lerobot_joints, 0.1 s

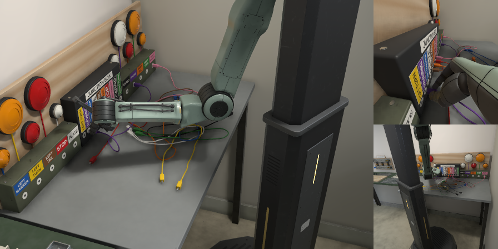R joints -58 11 85 -50 -94 134, 505 334 51, 54 22 -82, 38 -93 0, 0, tips 20 45 148, 21 72 150, 8 54 76, -13 51 67. Torso joints 761. Base. Camera -670 940 880, 63 -56 -54, -67 -74 -1
{"j1.pos": -58.4, "j2.pos": 11.4, "j3.pos": 85.2, "j4.pos": -49.6, "j5.pos": -93.5, "j6.pos": 133.6, "grip.pos": 0, "thumb_x.pos": 19.7, "thumb_y.pos": 45.1, "thumb_z.pos": 148.1, "index_x.pos": 21.1, "index_y.pos": 71.8, "index_z.pos": 150.1, "middle_x.pos": 8.2, "middle_y.pos": 53.6, "middle_z.pos": 75.8, "ring_x.pos": -13.4, "ring_y.pos": 51.5, "ring_z.pos": 67.5, "t1.pos": 760.7, "forward.pos": 0.0, "left.pos": 0.0, "turn_left.pos": 0.0}

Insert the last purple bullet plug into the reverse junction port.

{"j1.pos": -58.2, "j2.pos": 12.2, "j3.pos": 84.1, "j4.pos": -49.5, "j5.pos": -92.9, "j6.pos": 133.8, "grip.pos": 0, "thumb_x.pos": 23.1, "thumb_y.pos": 65.6, "thumb_z.pos": 140.4, "index_x.pos": 25.2, "index_y.pos": 49.7, "index_z.pos": 142.1, "middle_x.pos": 8.2, "middle_y.pos": 53.6, "middle_z.pos": 75.7, "ring_x.pos": -13.4, "ring_y.pos": 51.6, "ring_z.pos": 67.5, "t1.pos": 760.6, "forward.pos": 0.1, "left.pos": 0.0, "turn_left.pos": 0.0}
